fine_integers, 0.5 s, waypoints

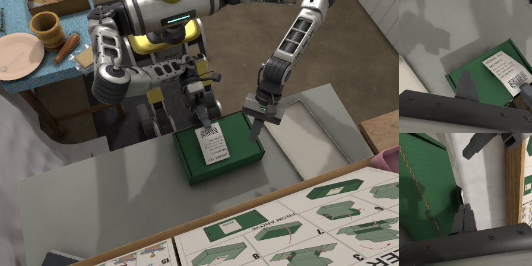R 449 -39 920, 99 -2 -15, 15 0 99, 0. L 546 68 939, 42 -39 -82, -69 -73 0, 0. Base. Camera 859 -235 1821, -39 17 -90, 37 93 1
44891,-3860,92031,13289,13086,11156,18,54574,6808,93853,26014,-10384,8293,0,0,0,0

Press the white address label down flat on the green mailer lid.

44452,-3850,90158,13290,13094,11156,0,53986,-31,92757,26042,-10329,8294,0,3,3,1
